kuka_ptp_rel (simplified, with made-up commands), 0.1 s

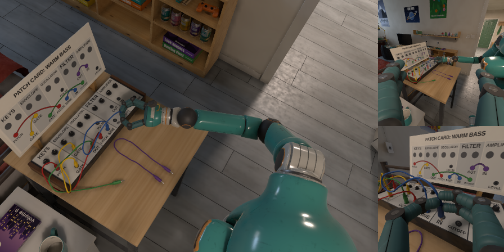R joints 9 46 -7 103 38 -8 93, 564 -340 114, 96 27 -8, 28 -96 5, 0, tips 0 -10 129, 12 4 131, -12 9 130. L joints 16 37 34 132 -62 78 -120, 326 207 350, 28 -96 -7, -96 -28 -2, 126, tips 0 75 145, 12 -74 147, -12 -74 147. Torso joints 475. Base. Camera 286 175 1071, 3 -51 -86, -93 -33 15

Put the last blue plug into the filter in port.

R: PTP_REL {A1 1.10, A2 -2.21, A3 0.16, A4 -1.97, A5 -0.76, A6 1.00, A7 -0.62}
R: SET_thumb({thumb_x 0.0, thumb_y -1.6, thumb_z 1.9})
R: SET_index({index_x 0.0, index_y 1.9, index_z 2.0})
R: SET_middle({middle_x 0.0, middle_y 1.6, middle_z 1.8})
